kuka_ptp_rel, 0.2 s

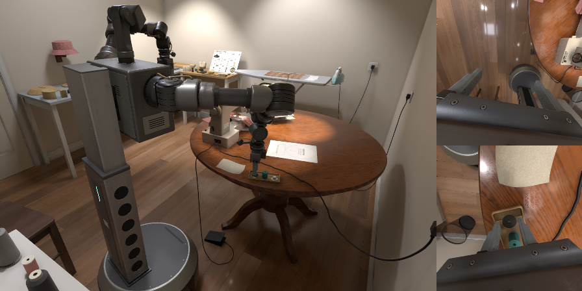R joints 92 55 -125 110 -58 -10 -157, 428 -396 788, 0 0 -100, 87 50 0, 38. L joints 140 42 -135 101 -75 32 140, 501 388 1113, 0 0 -100, 0 -100 0, 110. Torso joints 722. Base. Camera -447 -986 1448, 64 62 -45, 69 -72 0

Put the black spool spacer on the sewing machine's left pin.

R: PTP_REL {A1 -1.30, A2 -0.26, A3 -0.08, A4 -0.87, A5 1.03, A6 -0.56, A7 -0.65}
L: PTP_REL {A1 -0.03, A2 -0.04, A3 0.00, A4 -0.05, A5 0.01, A6 0.01, A7 -0.01}
